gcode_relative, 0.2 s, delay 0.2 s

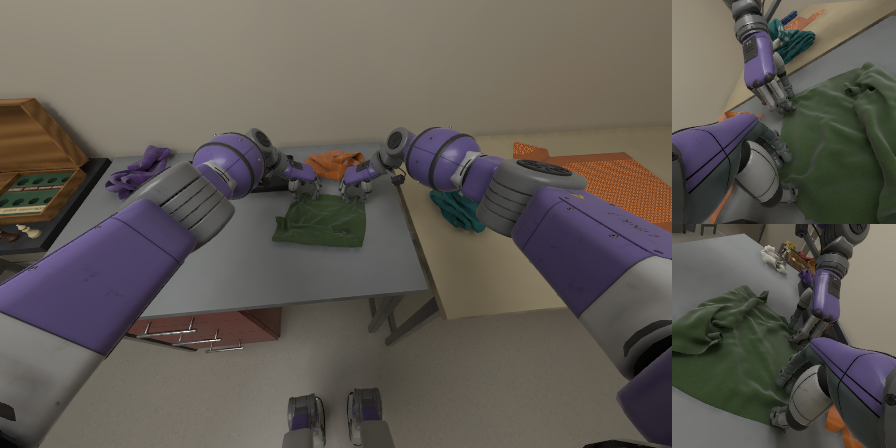R 602 -104 815, 0 0 -100, 28 96 0, 25, tips 15 26 125, 24 67 126, 6 65 125, -10 40 66. L 624 46 815, 0 0 -100, -26 97 0, 26, tips 15 -26 124, 24 -68 125, 6 -67 125, -10 -40 66. Base. Head -5 55. Camera 141 -6 1341, 57 -5 -82, -9 -100 0

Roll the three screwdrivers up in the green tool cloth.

T1 G91 G1 X-0.1 Y1.3 Z-0.2 A0.0 B0.0 C0.0 S9.4
T1 M100 (thumb) 0.2 1.9 -0.5
T1 M100 (index) 0.0 -3.9 0.0
T1 M100 (middle) 0.0 -3.3 0.0
T2 G91 G1 X-0.3 Y-2.0 Z0.1 A0.0 B0.0 C0.0 S13.6
T2 M100 (thumb) -0.2 -2.6 0.1
T2 M100 (index) 0.0 1.5 0.0
T2 M100 (middle) -0.1 2.6 0.0
